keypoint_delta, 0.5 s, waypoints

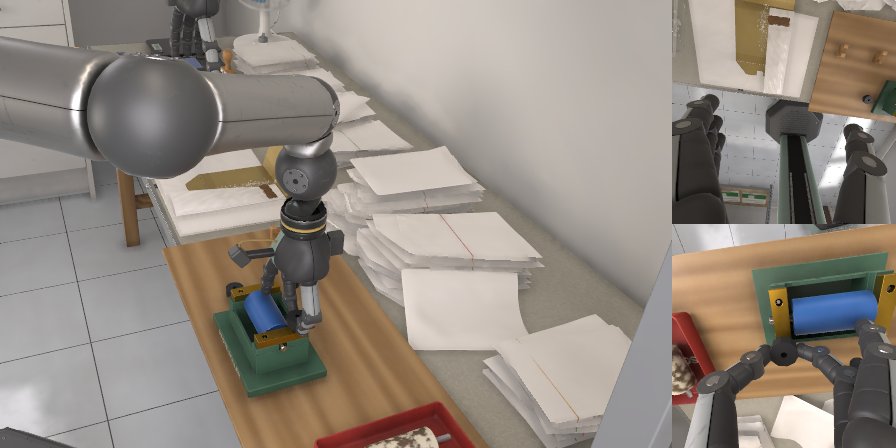R -14 617 739, -1 100 0, -38 0 93, 21, tips 0 -20 144, 23 79 145, 0 19 146, -23 81 144. L -217 406 1176, 0 100 0, 48 0 -88, 126, tips 0 76 145, 23 -74 147, 0 -74 147, -23 -74 147. Base. Camera 726, 3 53 85, 100 -6 0

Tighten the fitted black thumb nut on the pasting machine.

R499501501503499495500499503t500498500i500500500m500502500r500501499 L500500500 B500500500
